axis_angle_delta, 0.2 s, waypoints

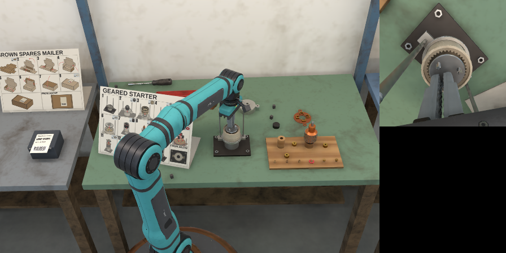R 343 -385 129, 0 0 -100, -61 79 0, 5. Base. Camera -911 141 1391, 71 -19 -68, -33 -94 -7

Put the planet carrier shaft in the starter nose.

position: 0.0 -0.1 -0.7; gripper: 0.0
base: 0.0 0.0 0.0
